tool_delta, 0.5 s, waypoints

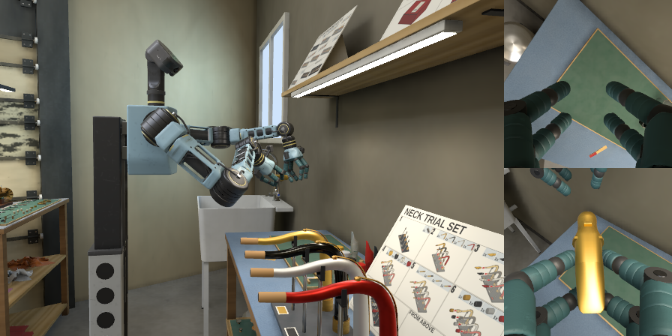R 100 161 1542, 54 62 57, 73 -1 -69, 18, tips 19 -16 129, 19 18 131, -19 5 125, -19 -5 125. L 207 159 1673, 27 96 -8, 69 -25 -68, 34, tips 19 25 131, 19 -25 131, -19 -25 131, -19 25 131. Base. Camera 427, 0 7 100, 100 -1 0

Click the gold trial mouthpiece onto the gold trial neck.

R498505495500501500485t500532482i500452460m500468473r500532473 L495505498501501500499r500500500 B441413382
